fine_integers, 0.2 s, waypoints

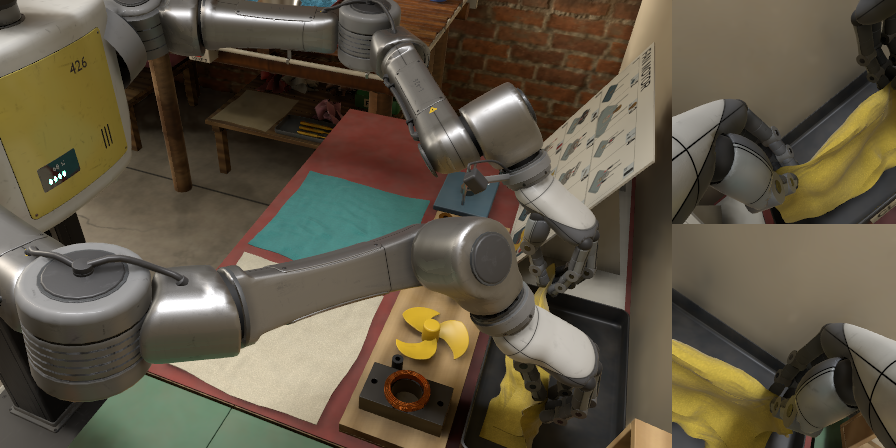R 852 -84 90, 4 5 -100, 100 3 4, 0, tips 18 46 132, 25 61 135, 6 61 135, -11 56 131. L 829 93 107, 2 -6 -100, -99 14 -3, 0, tips 18 -46 132, 25 -61 135, 7 -63 134, -11 -58 131. Base. Camera 786 -561 677, -30 72 -63, 92 39 1
85219,-8356,8964,-21759,-22497,-1019,0,1794,4573,13205,2538,6052,13502,626,6120,13537,-1096,5587,13114,82947,9263,10697,20509,-23530,900,13,1792,-4564,13204,2545,-6143,13533,666,-6252,13429,-1139,-5767,13122,0,0,0

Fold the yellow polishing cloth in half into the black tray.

85221,-8372,8968,-21758,-22497,-1018,0,1899,6011,12609,2313,4905,13035,581,5441,13197,-1097,5581,13116,83360,9381,9883,20511,-23547,922,0,1892,-5963,12607,2323,-5010,13096,642,-5808,13241,-1138,-5708,13098,-1,-2,0
